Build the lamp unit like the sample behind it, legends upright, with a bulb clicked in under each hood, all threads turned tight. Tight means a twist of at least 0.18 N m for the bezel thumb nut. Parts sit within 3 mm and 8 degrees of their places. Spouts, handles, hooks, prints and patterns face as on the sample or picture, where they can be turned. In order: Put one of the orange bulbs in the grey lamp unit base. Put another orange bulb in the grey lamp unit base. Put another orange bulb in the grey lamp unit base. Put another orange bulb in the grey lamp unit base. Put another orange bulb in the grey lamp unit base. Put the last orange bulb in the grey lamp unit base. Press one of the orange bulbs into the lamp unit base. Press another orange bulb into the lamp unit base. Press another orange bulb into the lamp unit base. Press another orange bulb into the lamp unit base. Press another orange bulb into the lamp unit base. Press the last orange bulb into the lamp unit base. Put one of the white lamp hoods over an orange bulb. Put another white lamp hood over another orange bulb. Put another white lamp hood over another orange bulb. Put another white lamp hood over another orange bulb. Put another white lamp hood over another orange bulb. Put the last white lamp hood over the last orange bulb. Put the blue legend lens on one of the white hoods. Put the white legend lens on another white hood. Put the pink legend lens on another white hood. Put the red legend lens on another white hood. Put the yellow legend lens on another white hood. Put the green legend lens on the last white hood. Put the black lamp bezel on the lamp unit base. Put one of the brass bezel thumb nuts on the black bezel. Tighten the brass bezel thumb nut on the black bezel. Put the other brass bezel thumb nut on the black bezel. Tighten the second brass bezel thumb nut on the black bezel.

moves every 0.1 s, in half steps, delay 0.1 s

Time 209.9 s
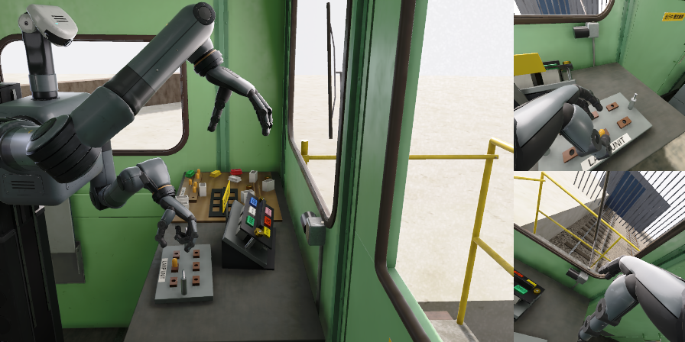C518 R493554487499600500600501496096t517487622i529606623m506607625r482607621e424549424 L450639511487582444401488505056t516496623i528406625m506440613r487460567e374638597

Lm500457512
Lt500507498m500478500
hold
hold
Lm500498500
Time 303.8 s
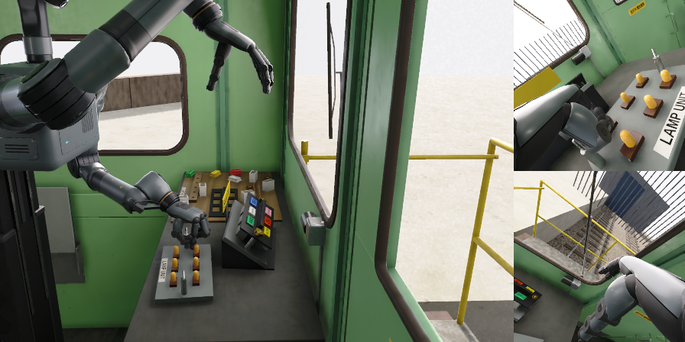C518 R493531487499600500600501496096t517487622i529606623m506607625r482607621e424527424 L461649531529594482412533534000t536456585i522467617m506456575r487460567e356612603

Li502481509
L496498501
L494496503i502480508
L496490503i502481509
L498482500
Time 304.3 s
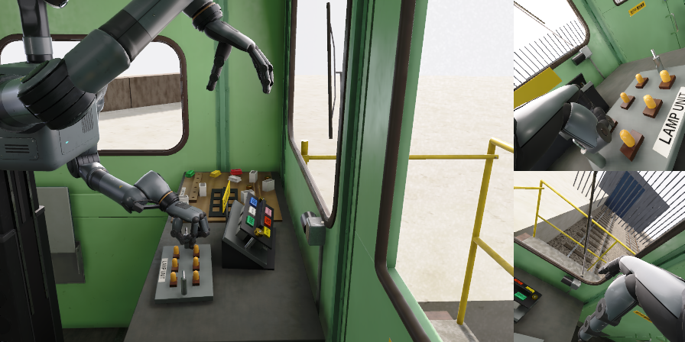C518 R493531487499600500600501496096t517487622i529606623m506607625r482607621e424527424 L460649531529594482412533534000t535457584i523464619m506456575r487460567e355611604

L502470498i501487505
L506462497t499503498
L506464497t499502498i501491503
L502472500t498501498i500495502
L500484500t497500498i500498501
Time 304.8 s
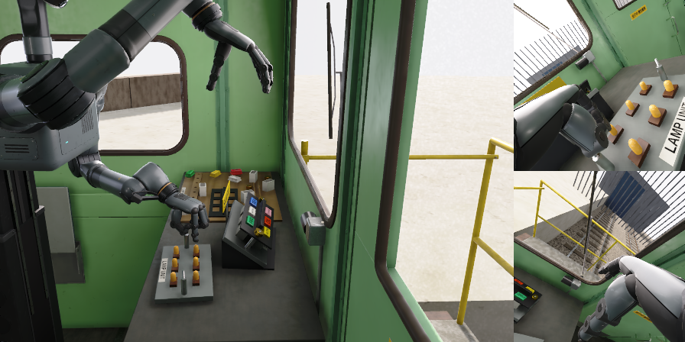C518 R493531487499600500600501496096t517487622i529606623m506607625r482607621e424527424 L460641531529594482412533534000t531459581i524451624m506456575r487460567e357611605

Lt497499498i500501500
hold
Lt497498498
L500500500i500501500
hold
